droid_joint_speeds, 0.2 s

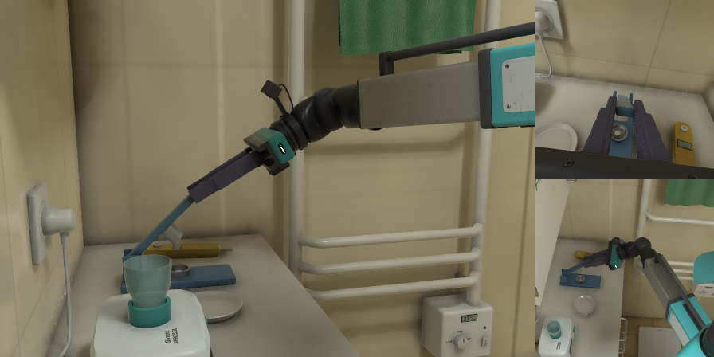R joints -69 84 187 59 -65 97, 140 823 158, -60 62 -50, 72 69 0, 24. Torso joints 671. Camera -536 272 331, 84 51 -17, 52 -85 0

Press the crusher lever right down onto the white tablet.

[0.20, -0.36, -0.015, 0.57, 0.00, -0.62, 0.85, 0.000]
